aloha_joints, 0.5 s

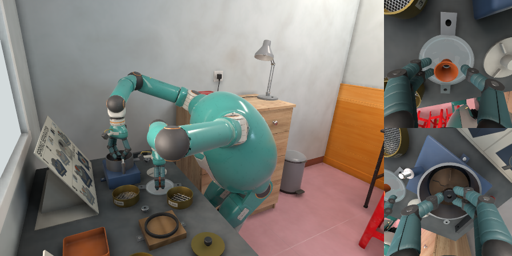R joints 136 46 -94 96 110 -78 119, 496 -19 883, 0 0 -100, 71 -70 0, 15, tips 0 -16 144, 12 17 146, -12 15 145. L joints 117 65 -84 138 -89 79 -2, 346 116 810, -1 0 -100, -19 -98 0, 53, tips 0 34 145, 12 -39 146, -12 -34 146. Torso joints 354. Base. Camera 500 985 1348, -30 -90 -33, -95 31 2
[2.041, 1.127, -1.469, 2.402, -1.547, 1.379, -0.037, 0.42, 0.000, 0.034, 0.145, 0.012, -0.039, 0.146, -0.012, -0.034, 0.146, 2.367, 0.803, -1.645, 1.674, 1.913, -1.364, 2.084, 0.12, 0.000, -0.016, 0.144, 0.012, 0.017, 0.146, -0.012, 0.015, 0.145, 0.354, 0.000, 0.000, 0.000]

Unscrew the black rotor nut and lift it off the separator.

[2.180, 1.231, -1.382, 2.293, -1.312, 1.473, -0.227, 0.40, 0.000, 0.034, 0.145, 0.012, -0.034, 0.146, -0.012, -0.033, 0.147, 2.293, 0.812, -1.537, 1.674, 1.853, -1.432, 0.973, 0.00, 0.000, 0.022, 0.118, 0.012, -0.017, 0.128, -0.012, -0.016, 0.129, 0.354, 0.000, 0.000, 0.000]
